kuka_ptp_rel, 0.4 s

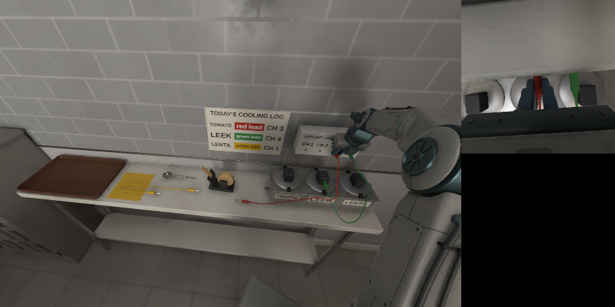R joints -3 31 4 84 8 43 -23, 700 94 1059, 37 17 -91, 41 -91 0, 12. Torso joints 518. Camera -4 194 1538, 65 39 -66, 51 -86 0

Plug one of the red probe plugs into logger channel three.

PTP_REL {A1 0.00, A2 0.15, A3 0.00, A4 -0.02, A5 -0.01, A6 -0.12, A7 0.01}
GRIP(27.2)
